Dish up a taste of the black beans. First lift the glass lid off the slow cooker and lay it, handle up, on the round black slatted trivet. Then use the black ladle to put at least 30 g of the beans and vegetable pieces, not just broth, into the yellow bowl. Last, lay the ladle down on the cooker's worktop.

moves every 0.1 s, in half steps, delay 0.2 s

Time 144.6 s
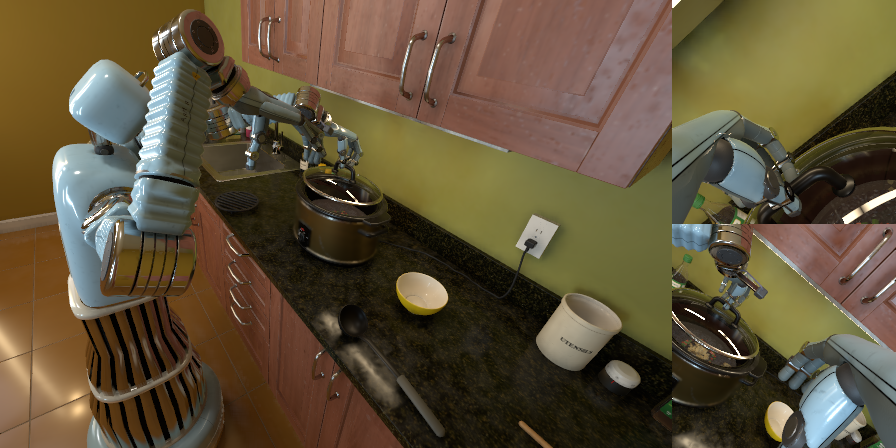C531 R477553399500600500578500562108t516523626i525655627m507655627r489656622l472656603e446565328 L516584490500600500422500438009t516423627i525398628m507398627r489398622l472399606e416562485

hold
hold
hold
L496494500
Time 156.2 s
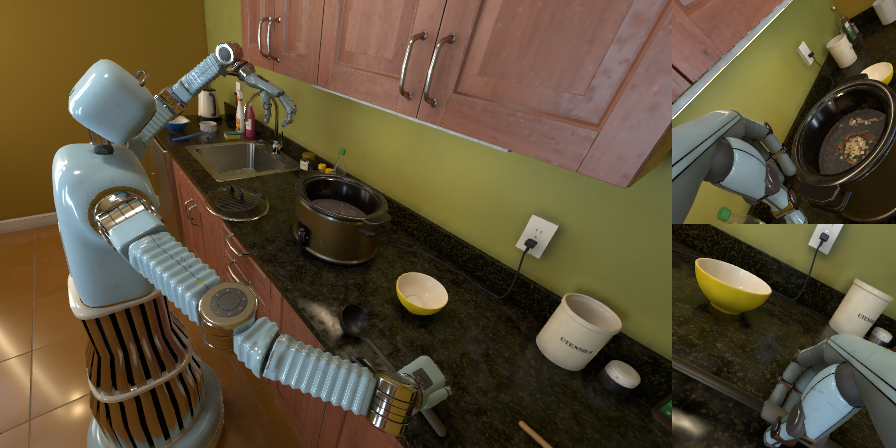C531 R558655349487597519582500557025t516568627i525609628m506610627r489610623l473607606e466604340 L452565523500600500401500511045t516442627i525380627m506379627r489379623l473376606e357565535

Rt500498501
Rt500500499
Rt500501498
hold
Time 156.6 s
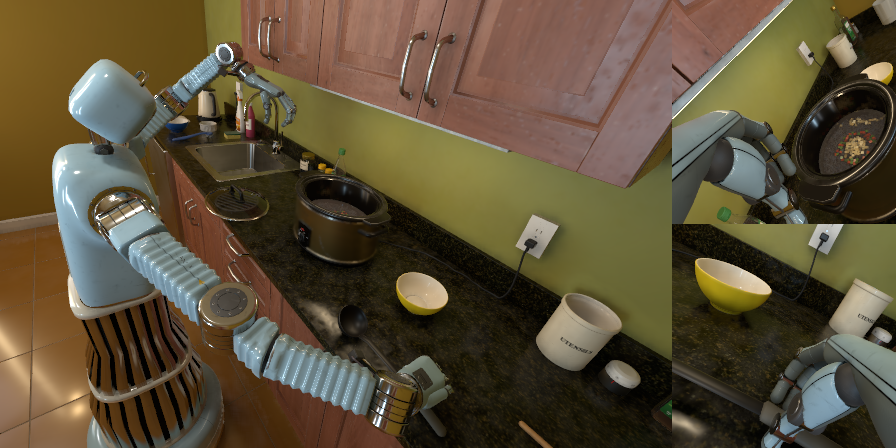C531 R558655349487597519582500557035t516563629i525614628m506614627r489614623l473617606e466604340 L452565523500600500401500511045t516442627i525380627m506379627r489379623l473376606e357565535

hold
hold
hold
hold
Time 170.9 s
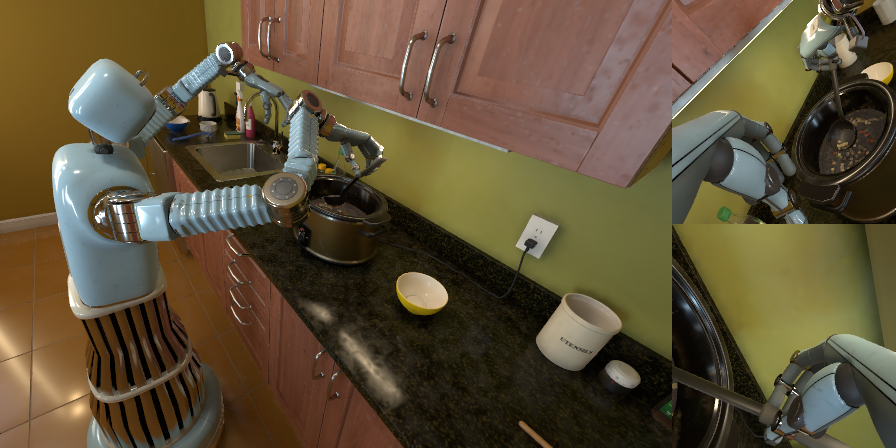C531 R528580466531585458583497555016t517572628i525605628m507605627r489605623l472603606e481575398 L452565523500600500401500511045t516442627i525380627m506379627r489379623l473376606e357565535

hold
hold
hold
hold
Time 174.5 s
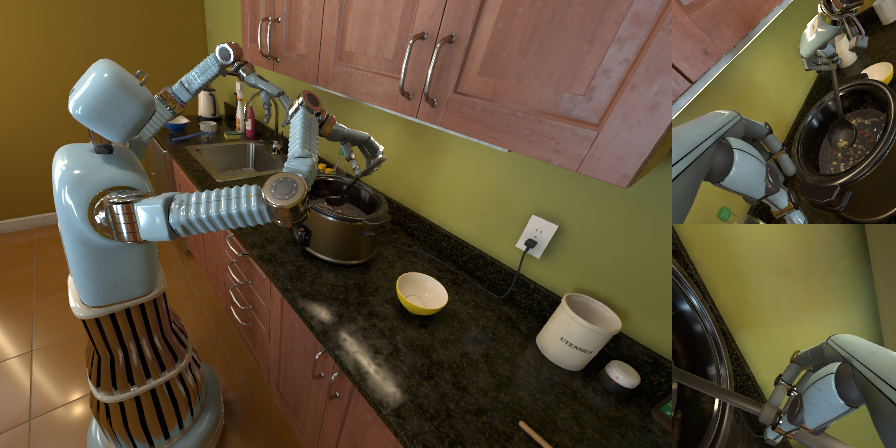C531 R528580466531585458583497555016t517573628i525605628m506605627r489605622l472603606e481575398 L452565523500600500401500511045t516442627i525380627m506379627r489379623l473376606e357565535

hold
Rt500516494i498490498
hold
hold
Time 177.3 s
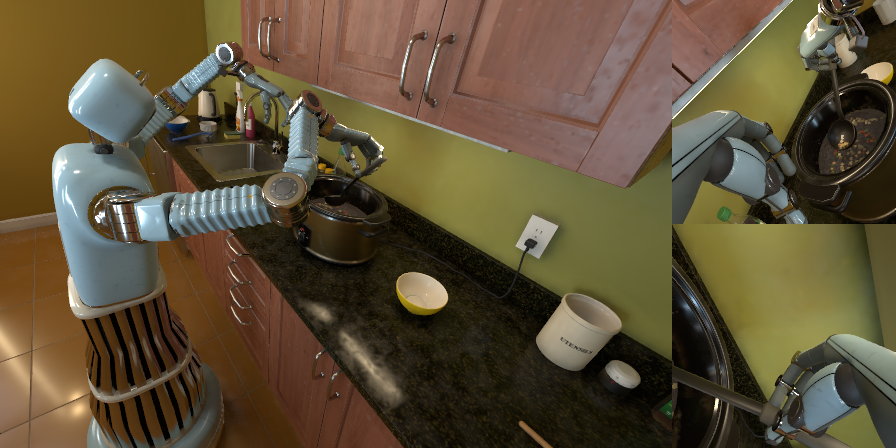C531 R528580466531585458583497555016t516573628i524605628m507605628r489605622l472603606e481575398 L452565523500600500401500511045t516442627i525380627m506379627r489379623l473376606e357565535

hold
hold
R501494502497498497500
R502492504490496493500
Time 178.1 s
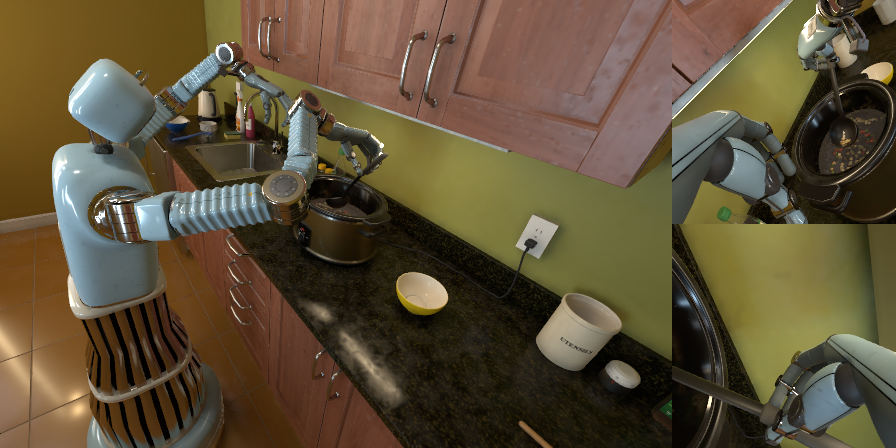C531 R529578467536580453582497558016t516573628i524605628m507605628r489605622l472603606e480574399 L452565523500600500401500511045t516442627i525380627m506379627r489379623l473376606e357565535

R496490517471490480500
R493492518471492480500
R487496521471494480500
R484496522473498477500
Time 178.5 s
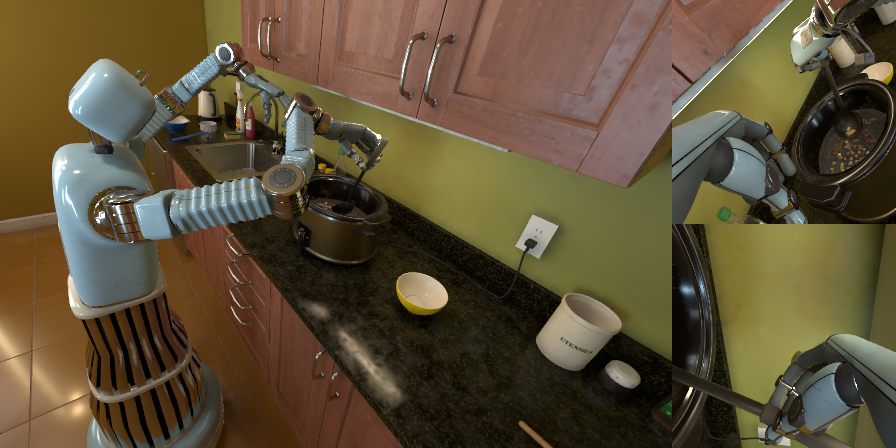C531 R530575470551563441576499565016t516573628i524605628m507605628r489605622l472603606e479572402 L452565523500600500401500511045t516442627i525380627m506379627r489379623l473376606e357565535

R482500523473500477500e490492533
R480504524471500478500e489492531
R480506524471500480500e489496531
R481508521474500481500e490500528 Le497494499
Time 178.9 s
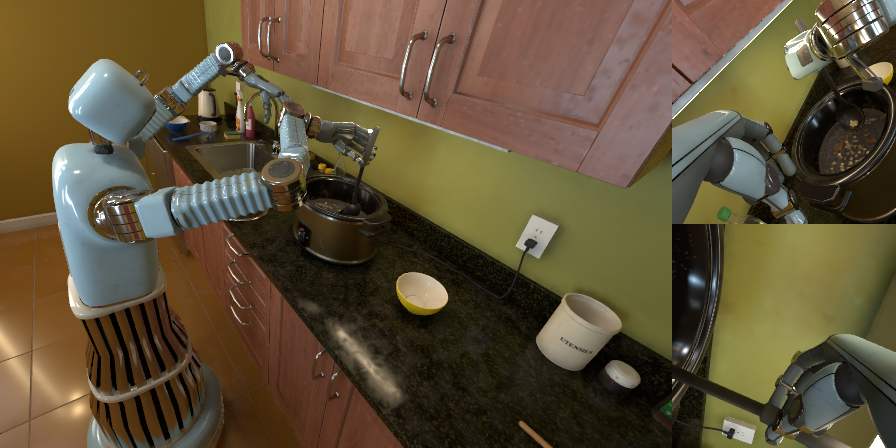C531 R527573474561539431574500567016t516573628i524605628m507605628r489605622l472603606e478571409 L452565523500600500401500511045t516442627i525380627m506379627r489379623l473376606e357565535

R486514517480500485500e494502520
R488514512486500489500e496504515
R491518508490500493500
R492520508
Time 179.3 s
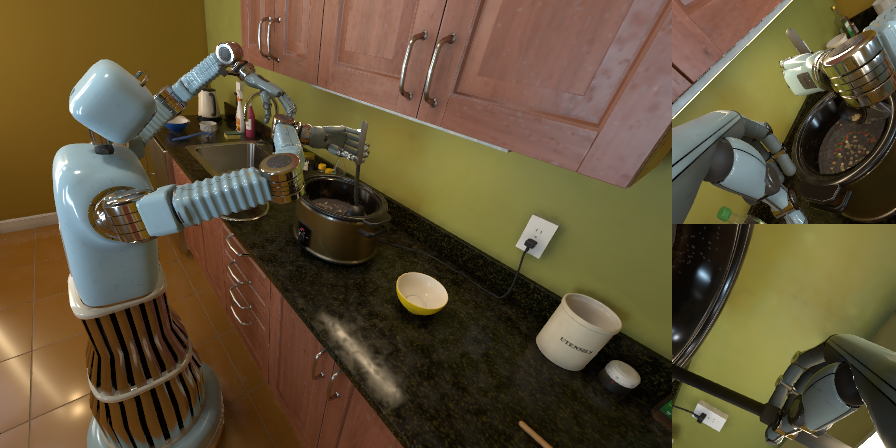C531 R523574479566515426575502567016t516573628i524605628m507605628r489605622l472603606e476570415 L452565523500600500401500511045t516442627i525380627m506379627r489379623l473376606e356565535

R492520508
R492516508
R491512510
R490510511
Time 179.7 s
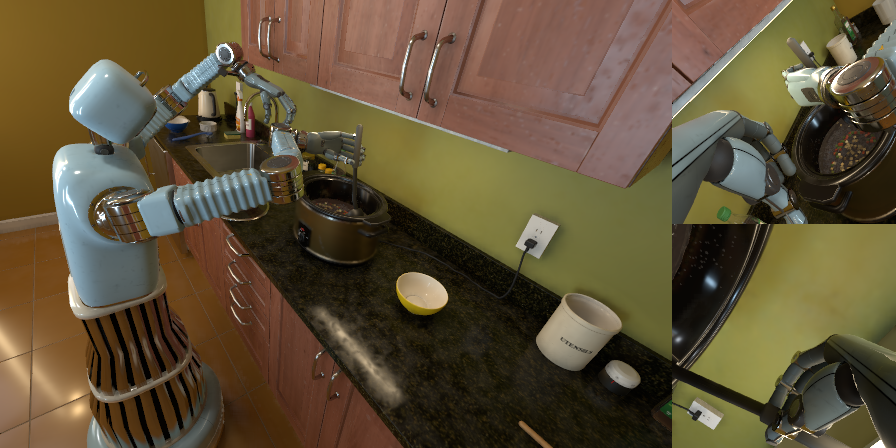C531 R522578481566510426575503566016t516573628i524605628m507605628r489605622l472603606e475573417 L452565523500600500401500511045t516442627i525380627m506379627r489379623l473376606e356565535

R488508512
R490506511
R490504513
R489506514
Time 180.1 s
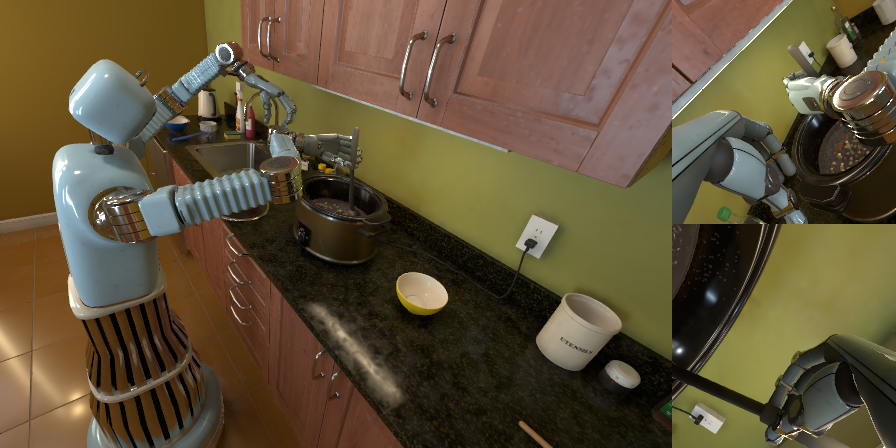C531 R519581484566510426575503566016t516573628i524605628m507605628r489605622l472603606e474574420 L452565523500600500401500511045t516442627i525380627m506379627r489379623l473376606e356565535

R489506514
R489506514503500501500t501516494i499491498m499494498r500498500
R490506511
R491506508
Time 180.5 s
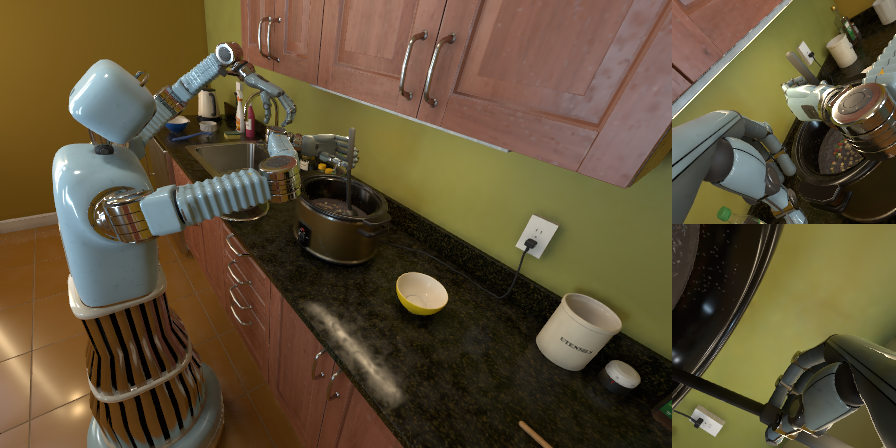C531 R517583487566510425575503566016t516573628i524605628m507605628r489605622l472603606e473575423 L452565523500600500401500511045t516442627i525380627m506379627r489379623l473376606e356565535

R493504505
hold
R500500500
hold
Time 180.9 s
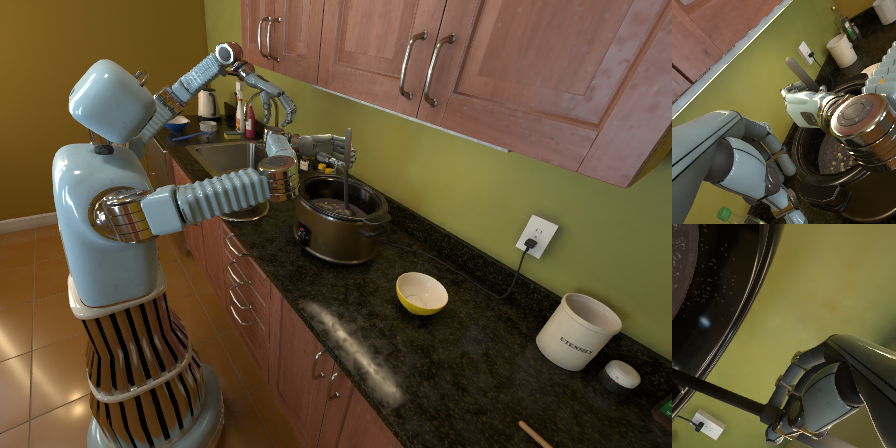C531 R515584489566511426575502566016t516573627i524606628m506605627r489606623l472603606e472576426 L452565523500600500401500511045t516442627i525380627m506379627r489379623l473376606e356565535

hold
hold
hold
hold
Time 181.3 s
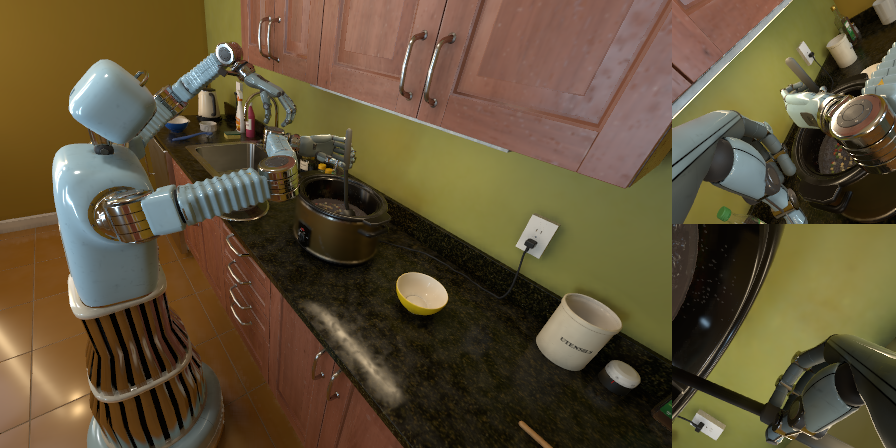C531 R515584489566511426575502566016t516573627i524606628m506605627r489606623l472603606e472576426 L452565523500600500401500511045t516442627i525380627m506379627r489379623l473376606e356565535

hold
hold
hold
hold
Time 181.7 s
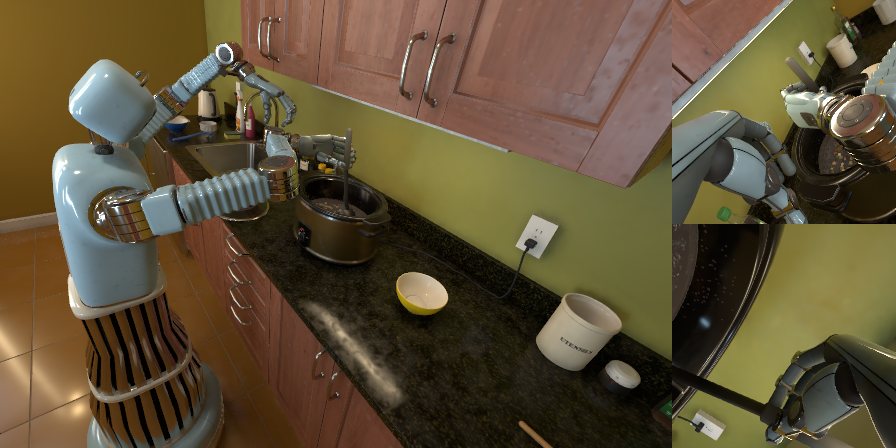C531 R515584489566511426575502566016t516573627i524606628m506605627r489606623l472603606e472576426 L452565523500600500401500511045t516442627i525380627m506379627r489379623l473376606e356565535

hold
hold
R496500502503498501500
R491500504504498505500
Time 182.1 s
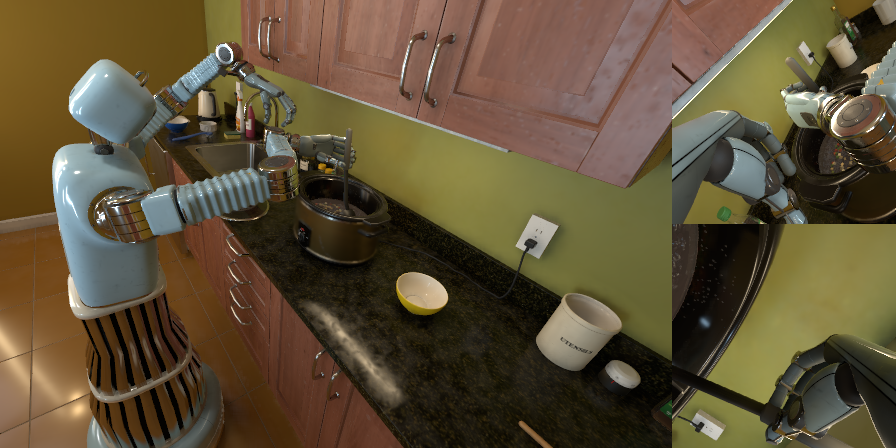C531 R515584489566511426575502566016t516573627i524606628m506606627r489606623l472603606e472576426 L452565523500600500401500511045t516442627i525380627m506379627r489379623l473376606e356565535

R489502505504500505500
R490502507504500505500
R492502506504498505500
R492502506507498506500
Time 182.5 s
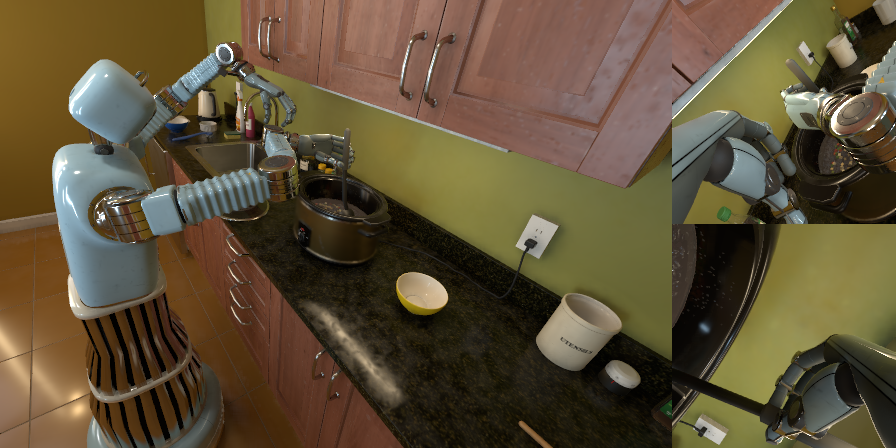C531 R514584490566515426574502567016t516573627i524606628m506605627r489606623l472603606e472576426 L452565523500600500401500511045t516442627i525380627m506379627r489379623l473376606e356565535

R491502504507500506500
R493500503507500506500
R495500502508498508500
R498500501508498509500
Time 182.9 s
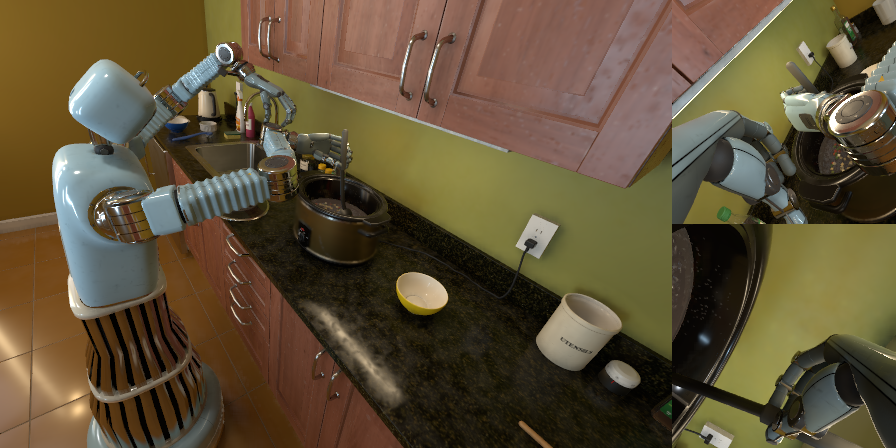C531 R512585491566520427574502568016t516573627i524606628m506605627r489605623l472603606e472576427 L452565523500600500401500511045t516442627i525380627m506379627r489379623l473376606e356565535

R500500500511498510500
R502500499511498510500
R501500497510500509500
R501500497512500508500
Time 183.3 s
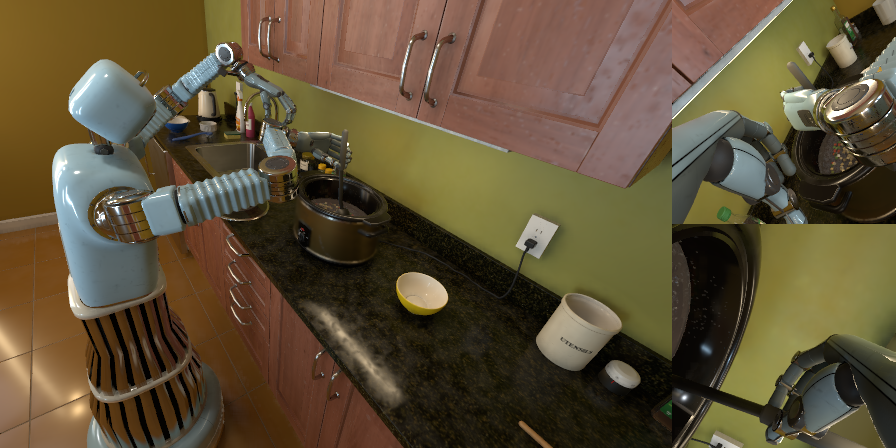C531 R512585492565529430573503569016t516573627i524606628m506605627r489605623l473603606e472577426 L452565523500600500401500511045t516442627i525380627m506379627r489379623l473376606e356565535

R501500497513498510500
R505502496514498511500
R509504490517498514500t502515495i500491498l499499500
R512506484520498515500e514502472
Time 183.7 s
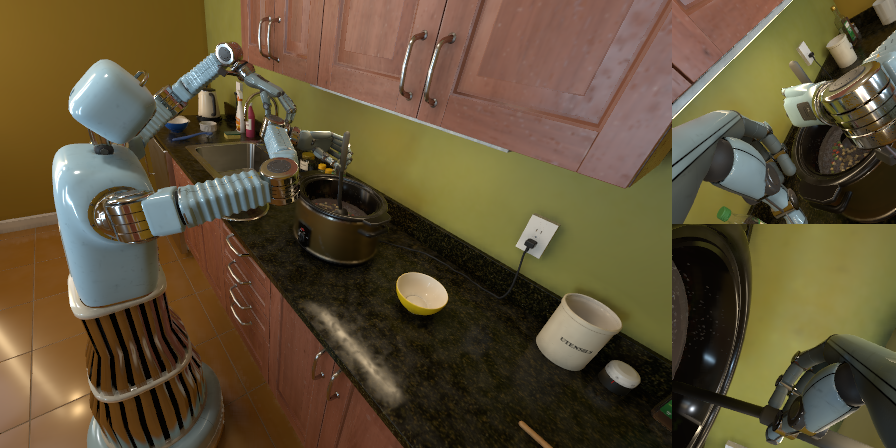C531 R512586491564538433572502570016t515574627i524605628m506606628r489605623l473603606e473577424 L452565523500600500401500511045t516442627i525380627m506379627r489379623l473376606e356565535

R514508483521498517500
R515512485518498516500
R512516488515500513500
R509512492510500509500t504513492i499496499m500492498r500496499l500498500
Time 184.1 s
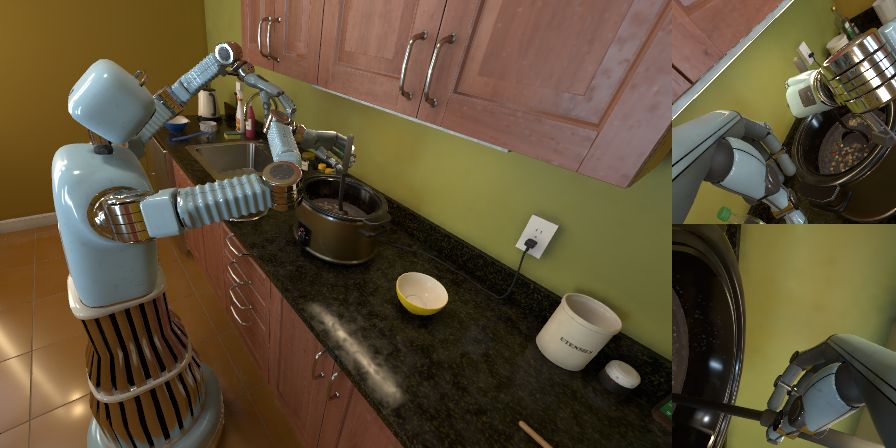C531 R514587489560554441570500571015t515574627i525603628m506606628r489605623l472603606e476578418 L452565523500600500401500511045t516442627i525380627m506379627r489379623l473376606e356565535

Rt501505495i499497499
R500498496t500503498i499493499m500495500r500498499l501498500
Rt499493505i501498502m501497502r500495500l500495500
R500500500i501498502m501497502
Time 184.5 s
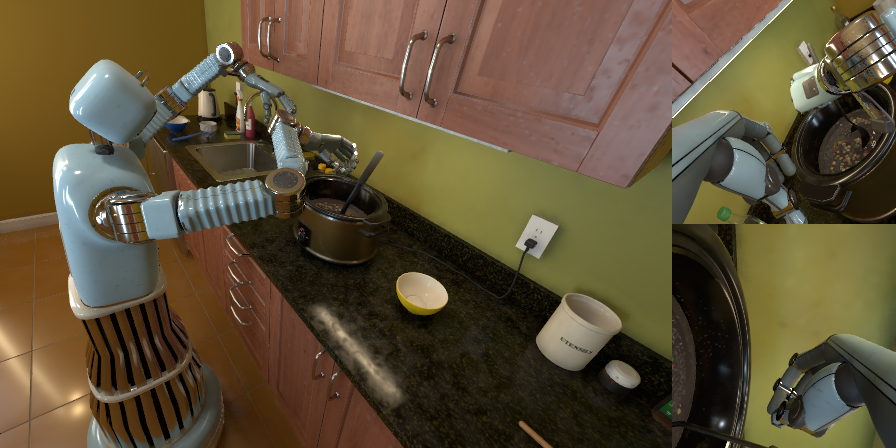C531 R516589487556562445570499571000t517586621i524597626m506599626r489603622l472601606e478580415 L452565523500600500401500511045t516442627i525380627m506379627r489379623l473376606e356565535

Ri501498501m500497501r500496501l500497500
Rt500495501r500495500
Rt500499500
Rt500504499i499498499
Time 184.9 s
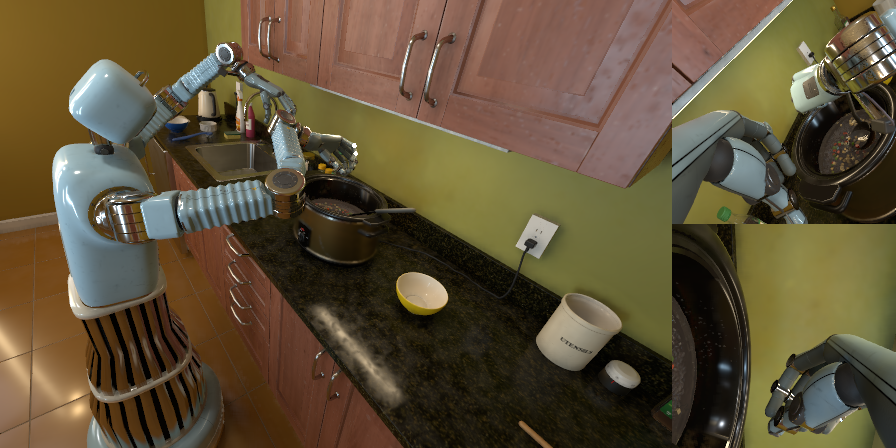C531 R516589487556562445570499571000t516580626i525594628m507595628r489598622l472597606e478580415 L452565523500600500401500511045t516442627i525380627m506379627r489379623l473376606e356565535

Rt501511497i499495498m500497499
Rt501516494i498492497m500496498
Rt501513495
Rt501505498i499497499m500499499
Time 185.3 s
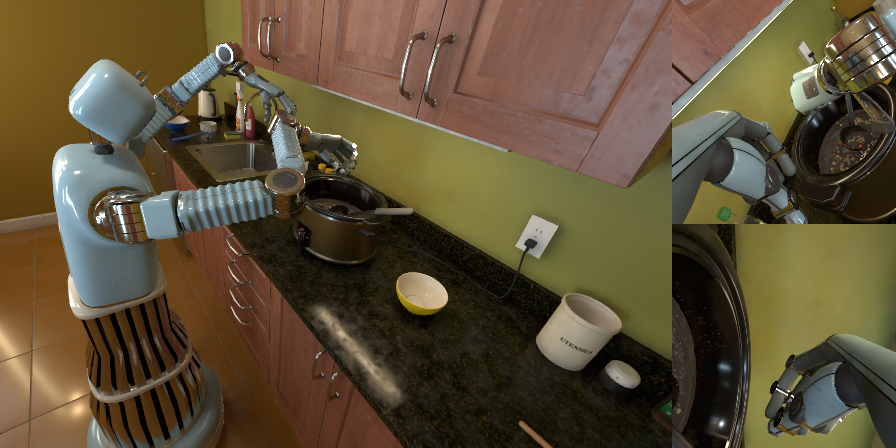C531 R516589487556562445570499571000t516582626i525592627m506593627r489594622l473597606e478580415 L452565523500600500401500511045t516442627i525380627m506379627r489379623l473376606e356565535

Rt500499500i500501500m500501500
Rt500498501i501502501m500501501
Rt500500499i501500500
Ri500499500m500499500
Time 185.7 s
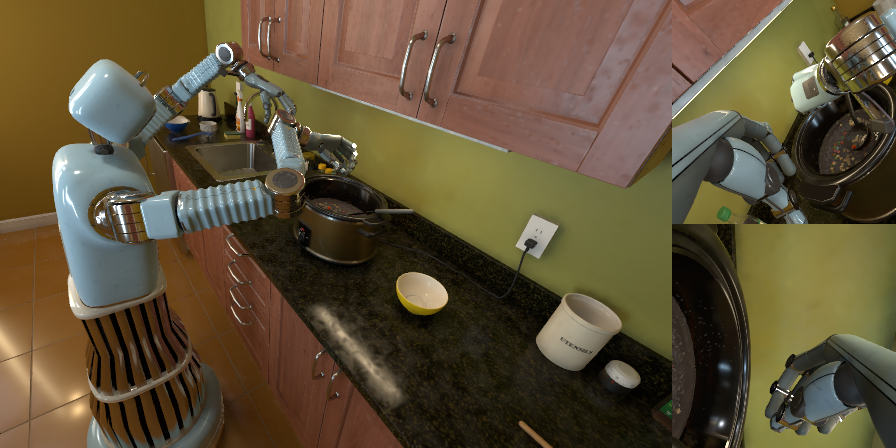C531 R516589487556562445570499571000t516584625i525593627m506593627r489594622l473597606e478580415 L452565523500600500401500511045t516442627i525380627m506379627r489379623l473376606e356565535

hold
Rt500502500
hold
Ri499499500
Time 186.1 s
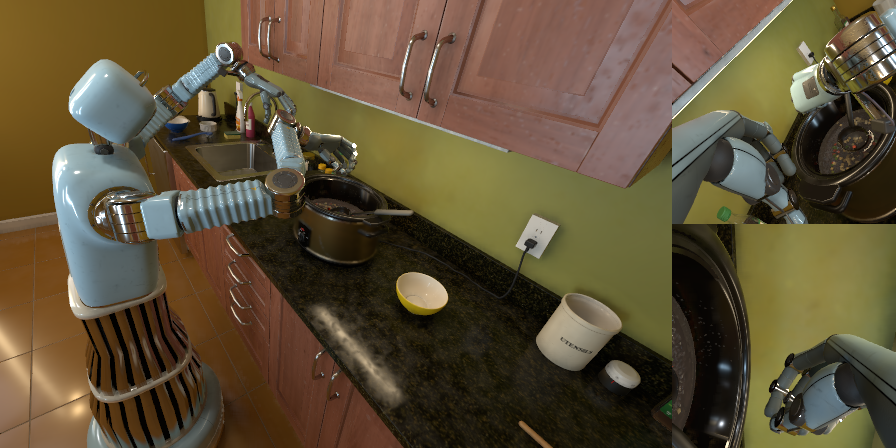C531 R516589487556562445570499571000t516583624i525593627m506593627r489594622l473597606e478580415 L452565523500600500401500511045t516442627i525380627m506379627r489379623l473376606e356565535

hold
hold
hold
hold
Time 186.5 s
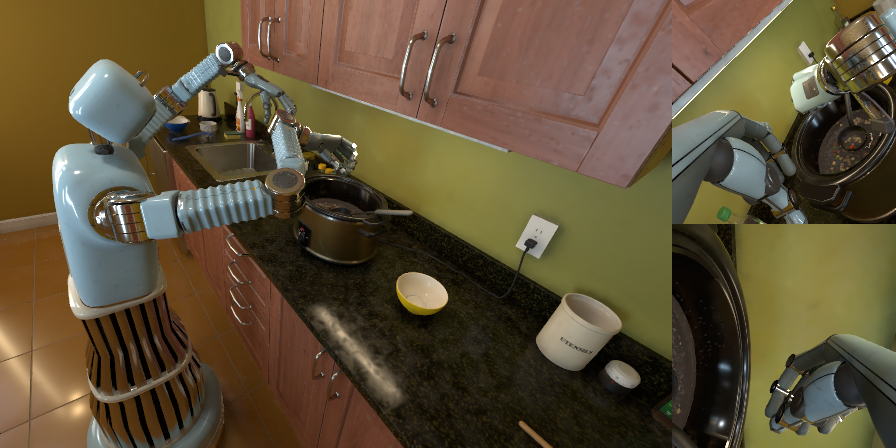C531 R516589487556562445570499571000t516583625i525594628m506593627r489594622l473597606e478580415 L452565523500600500401500511045t516442627i525380627m506379627r489379623l473376606e356565535

hold
hold
hold
hold
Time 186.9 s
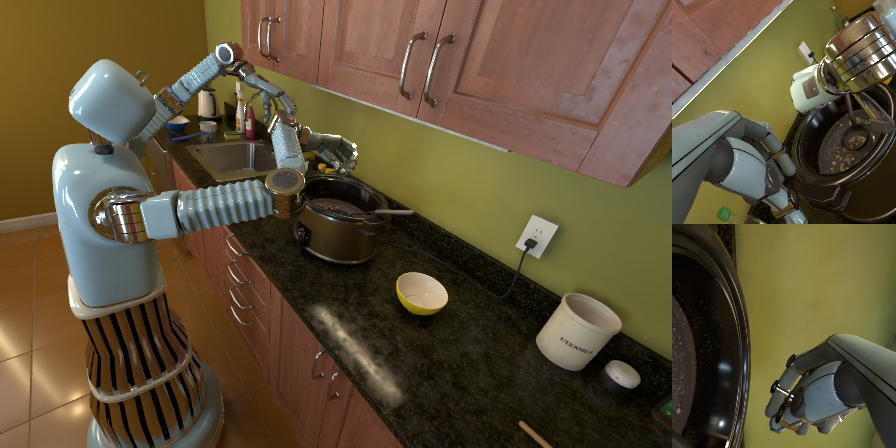C531 R516589487556562445570499571000t516583625i525594628m506593627r489594622l473597606e478580415 L452565523500600500401500511045t516442627i525380627m506379627r489379623l473376606e356565535

hold
hold
hold
hold
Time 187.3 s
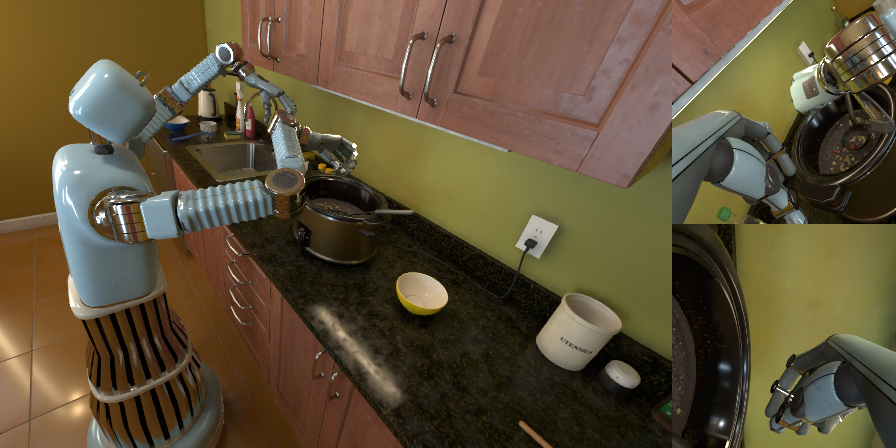C531 R516589487556562445570499571000t516583625i525594628m506593627r489594622l473597606e478580415 L452565523500600500401500511045t516442627i525380627m506379627r489379623l473376606e356565535

hold
hold
hold
hold
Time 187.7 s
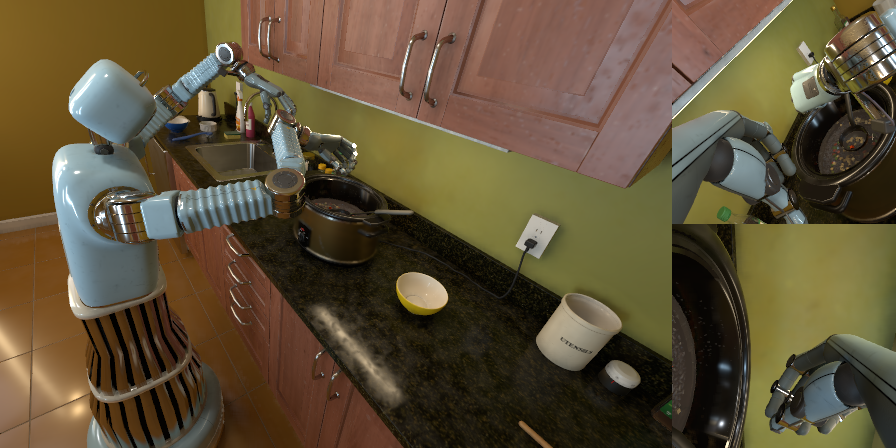C531 R516589487556562445570499571000t516583625i525594628m506593627r489594622l473597606e478580415 L452565523500600500401500511045t516442627i525380627m506379627r489379623l473376606e356565535

hold
hold
hold
hold
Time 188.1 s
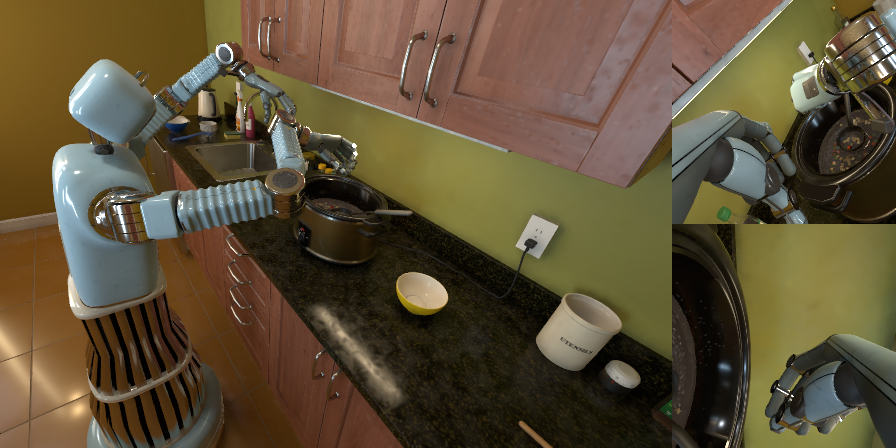C531 R516589487556562445570499571000t516583625i525594628m506593627r489594622l473597606e478580415 L452565523500600500401500511045t516442627i525380627m506379627r489379623l473376606e356565535

hold
hold
hold
R513500485506502504500
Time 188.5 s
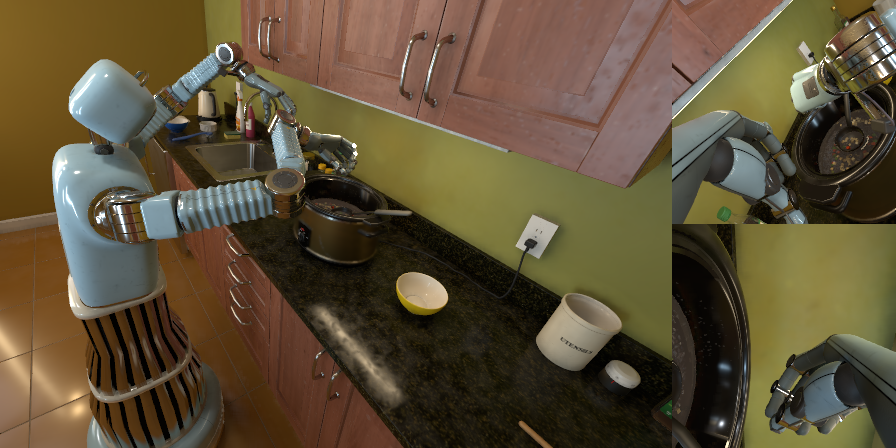C531 R516589487556562445570499571000t516583625i525594628m506593627r489594622l473597606e478580415 L452565523500600500401500511045t516442627i525380627m506379627r489379623l473376606e356565535

R528500468511504510500t500496501i501504500m500505500r500506501l499505501
R546500451519504518500t500487502i502514500m500510500r500515501l499515501
R560502437525506522500t500485502i501514500m500516500r500515501l500516501
R565502430526508524500t501486501i499518499m500514500r500516499l501513500
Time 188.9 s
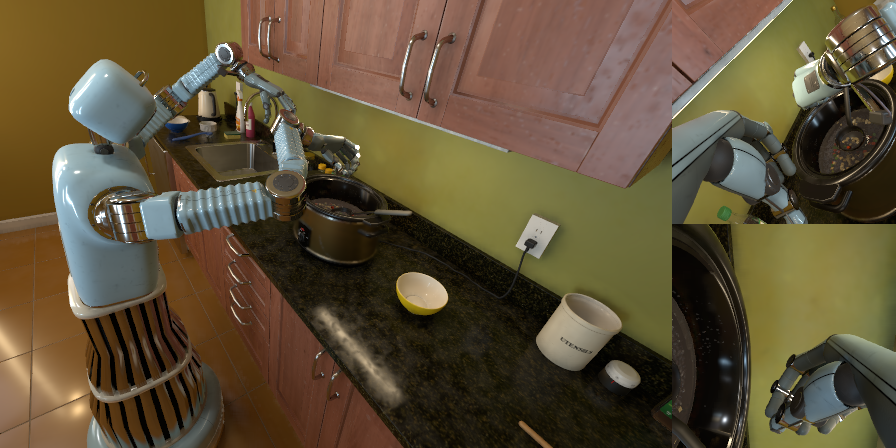C531 R519590484553566447571499570000t516583625i525594628m506594627r489595622l472598606e479581411 L452565523500600500401500511045t516442627i525380627m506379627r489379623l473376606e356565535

R566502432526508524500t500489501m500513500r500510499l501510499
R564502433527506523500t500489501i499507500
R563504433526506524500t499492501e503506437
R552510444519506518500t500501499r500501500
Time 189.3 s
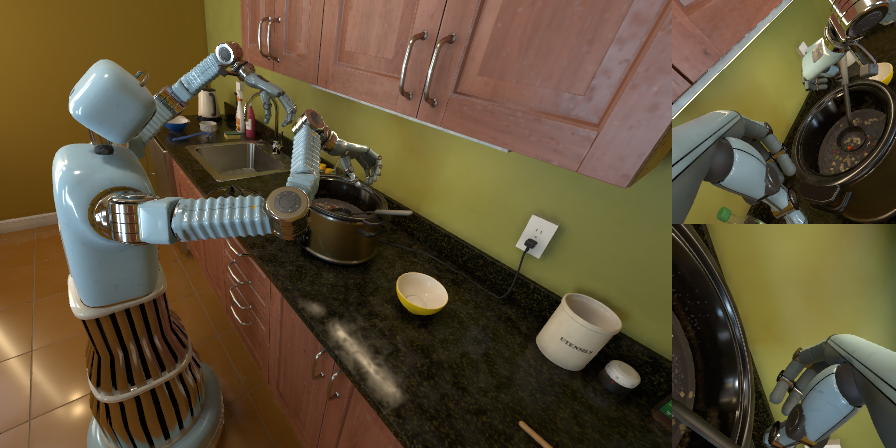C531 R532591471537584459575499566031t516566627i525615627m506612627r489615623l473616607e482584396 L452565523500600500401500511045t516442627i525380627m506379627r489379623l473376606e356565535

R537516460514504511500t501504498
R518526477507502506500
R510528487503502501500
R503518497t500500499
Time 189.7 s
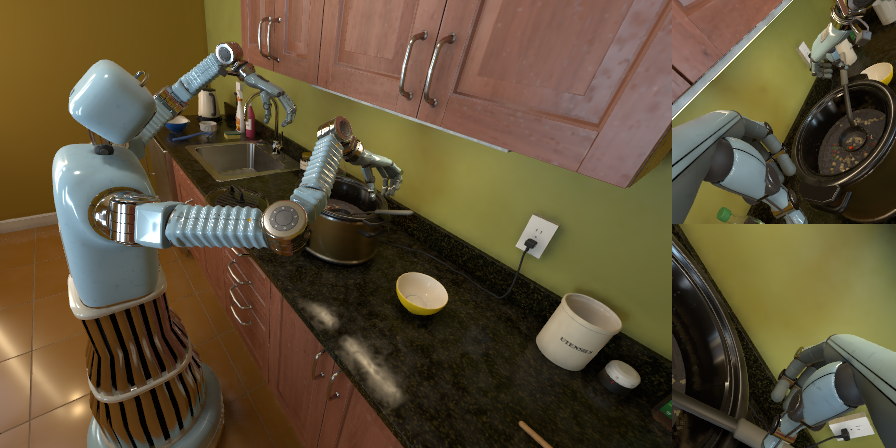C531 R543594459523593472577500563039t516561628i525617628m506616627r488617622l473620606e483586385 L452565523500600500401500511045t516442627i525380627m506379627r489379623l473376606e356565535

hold
hold
hold
hold
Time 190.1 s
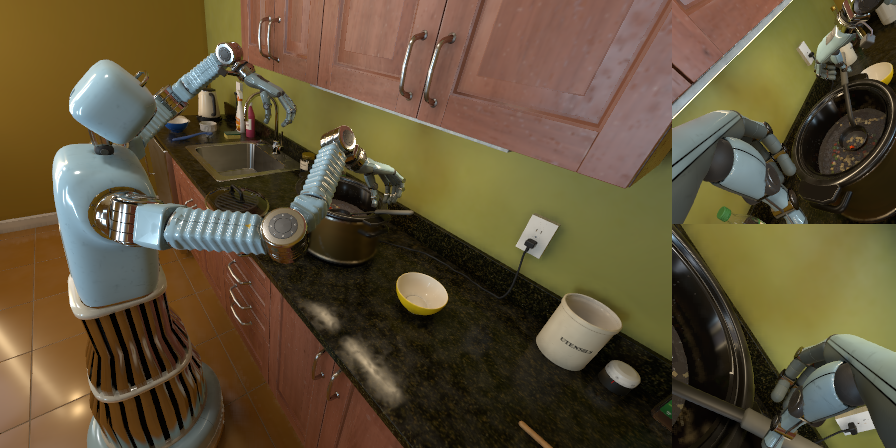C531 R544598458522594473578500563038t516562627i525617628m506616627r488617622l473620606e483589383 L452565523500600500401500511045t516442627i525380627m506379627r489379623l473376606e356565535

hold
hold
hold
hold
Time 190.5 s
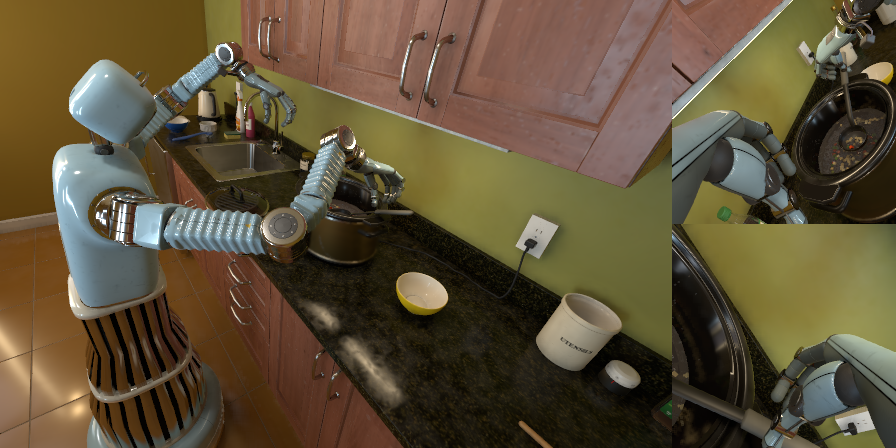C531 R544598458522594473578500563038t516563627i525617628m506616627r488617622l473620606e483589383 L452565523500600500401500511045t516442627i525380627m506379627r489379623l473376606e356565535

hold
hold
hold
hold
